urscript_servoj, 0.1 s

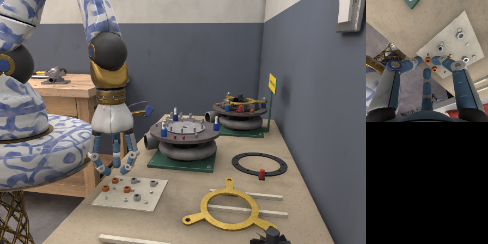R joints -33 19 -44 144 32 26 32, 329 -35 43, -1 1 -100, 32 -95 -1, 24, tips 0 -20 147, 17 10 147, -17 10 147. Torso joints 522. Base. Camera 580 -574 317, -17 94 -28, 98 18 1
servoj([-0.5677, 0.3320, -0.7614, 2.5089, 0.5586, 0.4598, 0.5613])
rq_move(212)
set_thumb([0.000, -0.020, 0.147])
set_index([0.017, 0.010, 0.147])
set_middle([-0.017, 0.010, 0.147])
set_torso([0.522])
set_base([0.000, 0.000, 0.0000])

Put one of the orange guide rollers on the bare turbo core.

servoj([-0.5238, 0.3514, -0.7291, 2.5175, 0.5962, 0.4280, 0.5117])
set_base([0.000, 0.000, 0.0001])
